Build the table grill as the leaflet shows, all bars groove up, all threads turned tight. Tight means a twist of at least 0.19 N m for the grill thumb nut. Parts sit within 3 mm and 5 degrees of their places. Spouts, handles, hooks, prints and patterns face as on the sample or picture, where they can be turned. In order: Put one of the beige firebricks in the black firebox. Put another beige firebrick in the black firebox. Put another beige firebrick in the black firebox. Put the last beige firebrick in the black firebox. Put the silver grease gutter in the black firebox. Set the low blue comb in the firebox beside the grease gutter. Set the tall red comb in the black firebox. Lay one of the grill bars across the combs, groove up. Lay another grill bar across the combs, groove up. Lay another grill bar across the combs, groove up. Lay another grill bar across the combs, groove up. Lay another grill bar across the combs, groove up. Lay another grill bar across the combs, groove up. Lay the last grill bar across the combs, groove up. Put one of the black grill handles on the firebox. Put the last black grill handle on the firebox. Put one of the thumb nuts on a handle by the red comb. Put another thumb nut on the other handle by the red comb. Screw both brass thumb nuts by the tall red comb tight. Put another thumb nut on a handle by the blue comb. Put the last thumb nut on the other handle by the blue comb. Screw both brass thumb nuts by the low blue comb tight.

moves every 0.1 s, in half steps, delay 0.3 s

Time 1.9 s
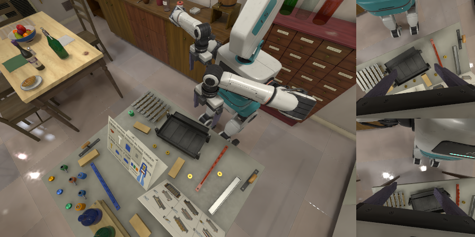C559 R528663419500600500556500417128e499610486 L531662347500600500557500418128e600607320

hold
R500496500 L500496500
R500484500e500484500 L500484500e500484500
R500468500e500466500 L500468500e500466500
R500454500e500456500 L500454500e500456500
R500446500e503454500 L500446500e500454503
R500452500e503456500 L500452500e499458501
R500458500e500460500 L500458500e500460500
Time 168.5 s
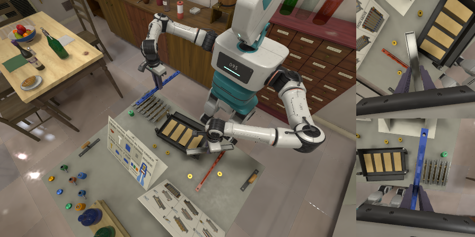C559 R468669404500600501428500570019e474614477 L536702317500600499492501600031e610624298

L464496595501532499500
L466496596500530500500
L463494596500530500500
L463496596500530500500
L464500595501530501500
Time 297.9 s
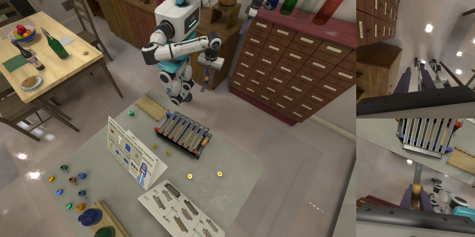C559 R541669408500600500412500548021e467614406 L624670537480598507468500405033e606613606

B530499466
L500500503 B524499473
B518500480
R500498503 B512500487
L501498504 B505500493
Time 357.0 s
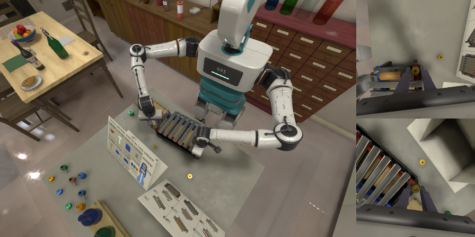C559 R457715359500600500400500499032e443629430 L525716314500600500452500412032e597629301

R500500500500606500500 L500500500500606500500
R500500500500610500500 L500500500498610501500
R500500500500610500500e500496500 L500500500498610501500
R500500500500608500500 L500500500500610500500
R500500500500608500500 L500500500498610501500
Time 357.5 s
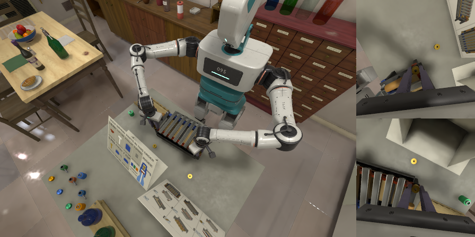C559 R457715359500600500414500551026e443629430 L525716314500600500414500450025e597629301

R500500500500606500500e502494496 L500500500500604503500
R500500500500580500500 L500500500501580502500
R500500500500552500500 L500500500501552502500e500498500
R500500500500538500500 L500498500501538502500
R502500499500536500500 L500498500501536502500
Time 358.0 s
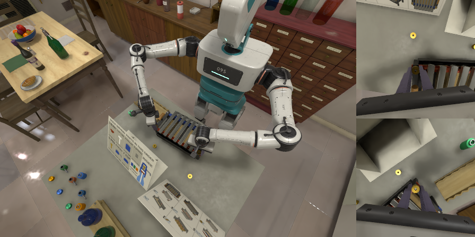C559 R457715359500600500498500600026e443628430 L525716314501600500412501547025e597631301

R502500499500536500500 L500498500501536502500
R502500499500536500500 L500498500501536502500
R500500500500536500500 L500498500501536502500
R500500500500536500500 L500498500501536502500
R502500499500536500500 L500498500501536502500
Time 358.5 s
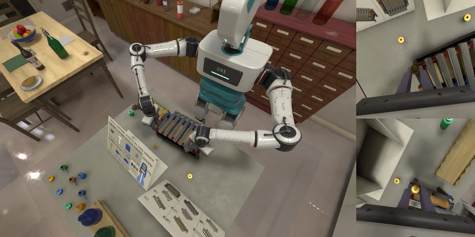C559 R457715359500600500538500593026e443628430 L525716314501600500438501578025e597630301

R502500499500536500500 L500498500501536502500
R502500499500536500500 L500498500501536502500
R502500499500542500500e500496497 L500498500501542502500
R502500499500568500500 L500498500501568502500
R502500499499592498500 L500498500501590502500
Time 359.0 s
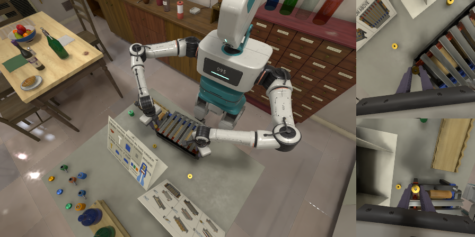C559 R457715359500600500566500575026e443628430 L525716314501600500468501595025e597631301

R500500500500496500500e500500500 L500500500500496500500
hold
hold
hold
hold
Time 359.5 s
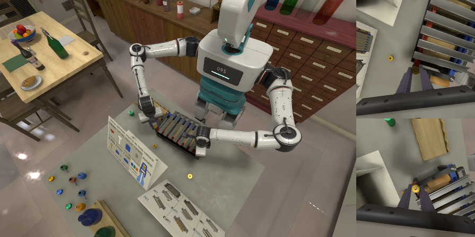C559 R458715359500600500589500545026e443628430 L525716314500600500505500600025e597631301

R500500503501534502500 L500500500500532500500
R500500503500562500500 L500500500500562500500
R501500502500548500500 L500500500500550500500
R500500500500520500500 L500500500500522500500
hold
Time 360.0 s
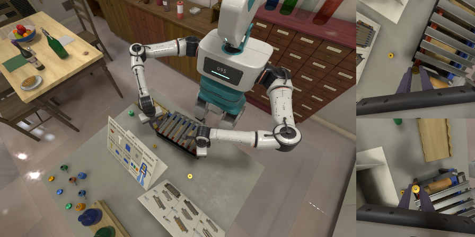C559 R457715359499600500592501539025e443628430 L525716314500600500510500599024e597631301

hold
hold
R500500500500538500500
R500500500500566500500e500494503
R500500500500552500500
hold
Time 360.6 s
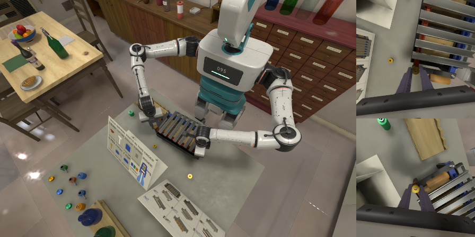C559 R457715359499600500597501524025e443628430 L525716314500600500524500597025e597631301

hold
hold
hold
R500500500500542500500
R500500500500570500500
R500500500500554500500
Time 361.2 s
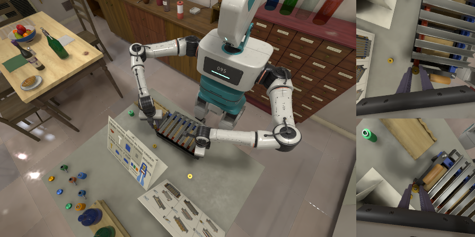C559 R457715359499600500600501497025e443628430 L525716314500600500524500597025e597631301

R500500500500526500500
hold
hold
hold
R500500500500506500510 L500500500500504500510
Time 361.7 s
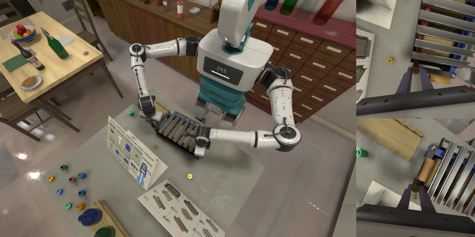C559 R457715359500600500594501467026e443628430 L525716314500600500524500597025e597631301

R500500500500506500506 L500500500500504500507
hold
hold
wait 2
R500488500 L500488500
R500468500e501480504 L500468500
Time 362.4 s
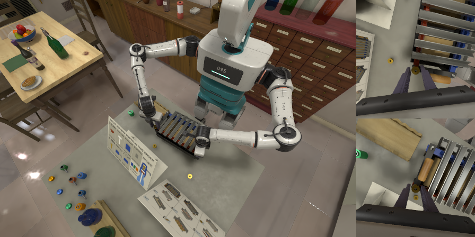C559 R457715359500600500593501465036e443628430 L525716314500600500525500597035e597631301

R499454486500502500510 L502448499
R494452462500506500500 L503434500
R492464434500510500500 L498430494499496498511
R489484414500514500500 L491438481499492498500
R490498415500514500500 L483472463500484500500
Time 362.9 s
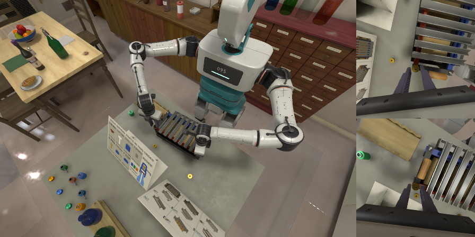C559 R457710358500600500593500463032e443625430 L525709314500600500526500596032e598628300

R492504434500510500500 L474522440501472502500
R493502460498506501500 L468560429502468499500
R495502484 L469578431500470500500e463538507
L474586440498472501500e464540509
R500500500 L477592448498474501500
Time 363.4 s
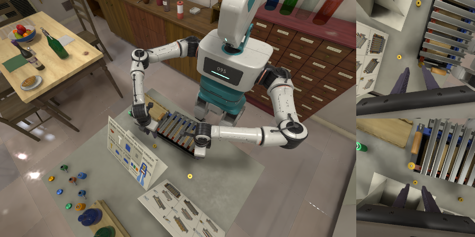C559 R455705339500600501588500453042e450626412 L522700306500600500514500599043e596625301

L479596451498478501500
L477594452498480501500
L483582463498484501500
L490562480498490501500
L496538491
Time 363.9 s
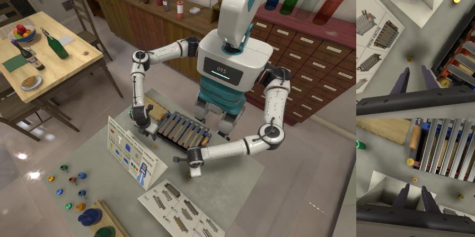C559 R454705336500600500588500452042e450626411 L515723290501600501488500599043e586637304

L498516497
L499504498498500501500
L500502500
hold
hold
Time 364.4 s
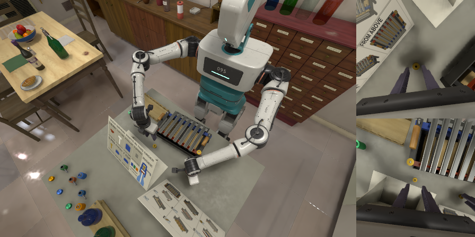C559 R454705336500600500588500452042e450626411 L513737285501600500480500598043e580646309

hold
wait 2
R500516500500504500500e502498496
R499534498500506500500
R498552497500508500500
R496566498500512500500
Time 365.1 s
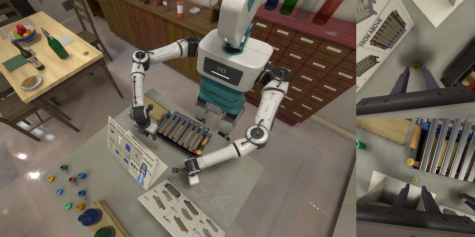C559 R454706336500600500588500452042e450626411 L513737285500600500480500598043e580646308

R496574498500514500500
R495574496500514500500
R496574498499514498500
R496570498497512500500
R497554500498508501500e507526490
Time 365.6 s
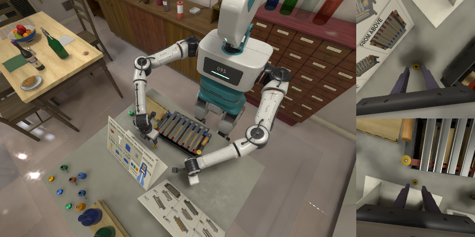C559 R453722336500600501582501443042e451633408 L513737285500600500480500598043e580646308

R499536498e507512490
R500518500
R500506500
L500498500
R500500500
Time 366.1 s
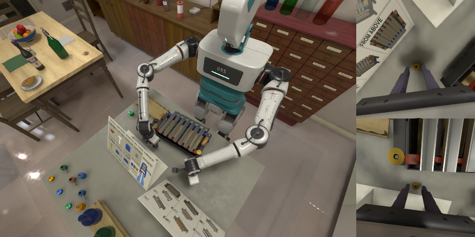C559 R453737335500600500578500437042e454641405 L513737285500600500480500598043e580646308

R500502500
R500512500
R500522500
R500526500
R500522500
R500512500
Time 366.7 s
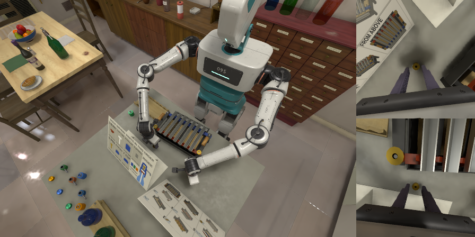C559 R453738336500600500578500437042e454642405 L513737285500600500480500598043e580646308

hold
hold
R500500500500500500460
R500500500500500500460
R500500500500500500460
hold
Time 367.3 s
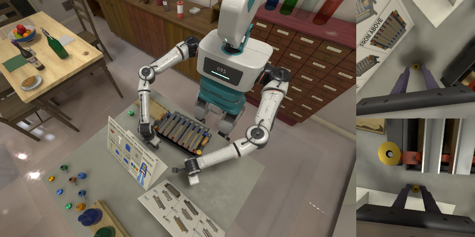C559 R453742336500600500578500437042e455645405 L513737285500600500480500598043e580646308

R500500500500500500473
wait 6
L494500502
L490500503
L492500503
hold
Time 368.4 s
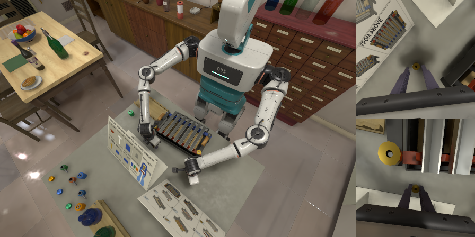C559 R453742336500600500578500437025e455645405 L513737285500600500480500598043e580646308

hold
hold
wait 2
L499512498498502501500
L499524498
L500526500
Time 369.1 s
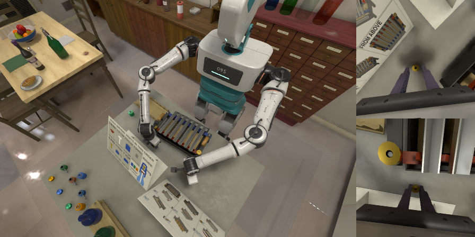C559 R453742336500600500578500437025e455645405 L511737285500600500480500598043e579646309

L500520500
L500512500
hold
L500500500
L500500500501500502460
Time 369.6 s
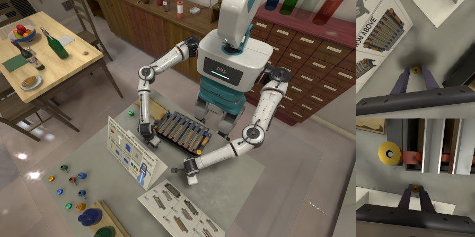C559 R453742336500600500578500437025e455645405 L511742285500600499481501598043e578649310

L500500500501500502460
L500500500500500500460
L500500500500500500460
hold
hold
hold
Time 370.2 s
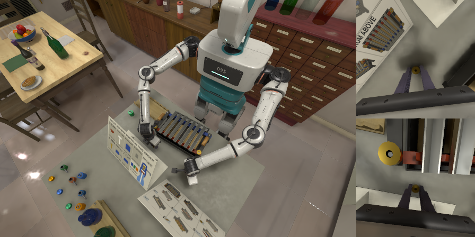C559 R453742336500600500578500437025e455645405 L511742285499600500481500598026e578650310

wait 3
R500480500 L501480502
R500458500 L504456505500496500500
R500440500 L511432519500488500500
R501432502 L518420534500480500500
R500426500e492456506 L526412546502472499500
R500426500 L531412552502466499500
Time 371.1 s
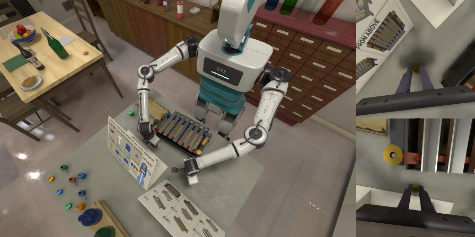C559 R453738335500600500578500437025e454642405 L511738285499600499480500598026e580647308

R500426500 L533412555502464499500
R501428502 L533414558502464499500
R501426502 L534422560502464499500
R504430509502498499500 L535432561502464499500
R515440534500490500500e486462535 L534442560502462499500
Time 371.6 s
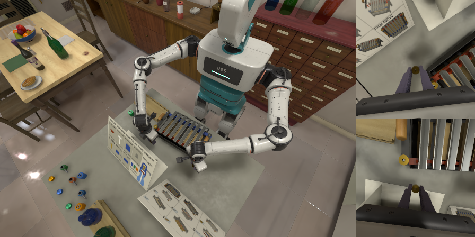C559 R453719336500600500578500437025e451632408 L518715297499600499455501589026e593631302

R528450559500482500500 L534450560502462499500e523464501
R535460578502476499500 L535466561502462499500e517466503
R539468588502472499500 L534482560502462499500e516478501
R540476592502470499500 L533496558502462499500
R543480593502470499500 L533500558502462499500
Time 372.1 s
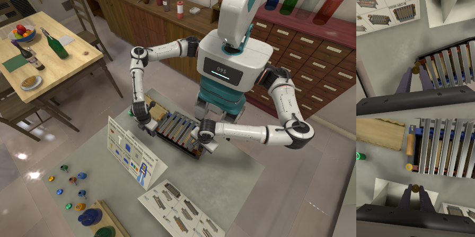C559 R456701342499600499582500443025e448622417 L528697313499600499427500568026e602621300

R544492594502470499500 L534504560502462499500
R542502595502470499500 L534504560500464500500
R542506591502472499500e495506571 L534506557500464500500
R540508585502474499500e499504563 L531506552502466499500
R530510565502478499500 L525508541502472499500
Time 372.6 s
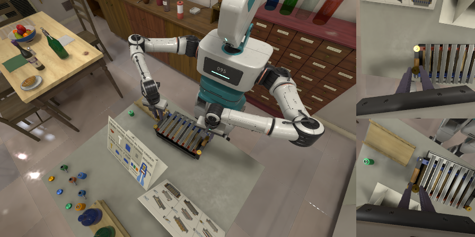C559 R467695367499600499594500467025e442619438 L537695330500600499408500538026e605617301

R519512543502484499500 L516506528502482499500
R511508522 L508504514502490499500
R505502506 L504502505
hold
R500500500
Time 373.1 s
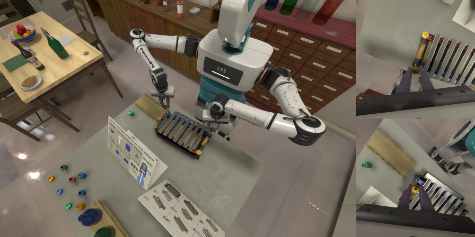C559 R476697387500600499599500488025e442621453 L544697342500600499401500512026e605616301

hold
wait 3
R500510500 L500510500
R500522503500498500500 L498522501498500501500
R500532503 L498532501
R501538502 L498536501
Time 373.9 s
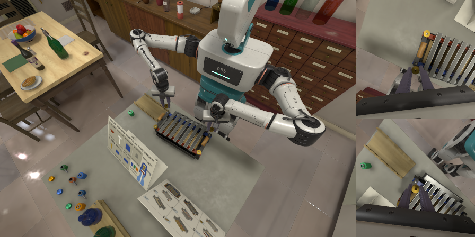C559 R476697387500600500599500489025e442622454 L544697342500600499401500511026e605616301

R500540500 L500538500
R500538500 L502536499
R500526500 L500526500
R500516500 L500516500
R500512500 L500512500e494502502
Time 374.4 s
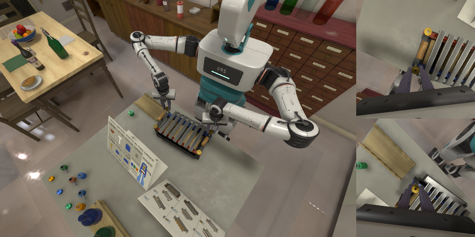C559 R476706388500600500599500490025e441625453 L544706343500600499401500511026e603620300

R500510500 L500512500e494502502
R500510500 L500510500e500502500
R500510500e501496494 L500510500
R500506500e501492494
Re500498500
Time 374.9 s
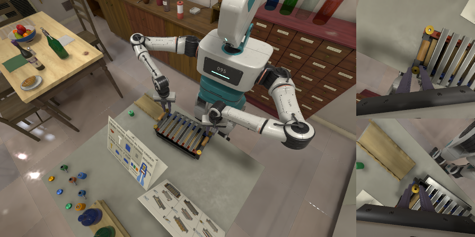C559 R476711388500600500599500490025e441627452 L544711343500600498401500511026e602623300

hold
hold
R500504500 L500504500
R500508500500508500500 L500508500500506500500
R500506500500542500500 L500506500500542500500
